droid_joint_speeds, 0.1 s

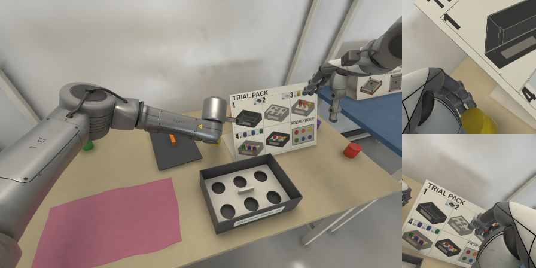R joints 50 82 -21 115 -104 86 -138, 546 -330 380, 0 0 -100, 100 0 0, 104, tips 9 -10 133, 25 112 135, 7 113 135, -11 113 131. L joints 83 21 -97 84 44 -62 95, 718 -82 108, 0 0 -100, -100 7 0, 40, tips 14 -21 134, 26 -77 136, 6 -78 136, -11 -46 60. Torso joints 803. Base. Head -1 44. Camera 139 -5 666, 72 -2 -69, -2 -100 0

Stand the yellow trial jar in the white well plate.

[-0.01, 0.00, 0.00, 0.00, -0.01, -0.01, 0.00, 0.00, 0.000, 0.000, 0.000, 0.000, 0.000, 0.000, 0.000, 0.000, 0.000, 0.000, 0.000, 0.000, -0.01, 0.01, 0.00, 0.02, -0.04, 0.00, 0.00, 0.76, 0.000, 0.011, 0.000, 0.001, -0.011, 0.002, 0.000, 0.000, 0.000, 0.000, 0.000, 0.000, 0.004, 0.000, 0.000, 0.00, 0.00, 0.00]
